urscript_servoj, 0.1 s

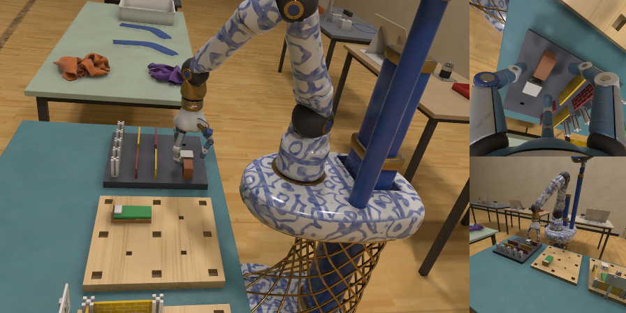R joints -36 23 -57 132 31 39 -41, 380 -84 77, 1 0 -100, 100 -4 1, 74, tips 0 -45 147, 39 23 146, -38 22 146. Torso joints 498. Base. Camera 497 920 692, -22 -83 -51, -98 17 15
servoj([-0.6234, 0.3976, -0.9930, 2.2986, 0.5367, 0.6840, -0.7178])
rq_move(123)
set_thumb([0.000, -0.045, 0.147])
set_index([0.039, 0.023, 0.146])
set_middle([-0.038, 0.022, 0.146])
set_torso([0.498])
set_base([0.000, 0.000, 0.0000])

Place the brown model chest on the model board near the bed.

servoj([-0.5653, 0.4198, -0.9364, 2.3096, 0.5726, 0.6496, -0.7977])
rq_move(122)
set_middle([-0.039, 0.022, 0.146])
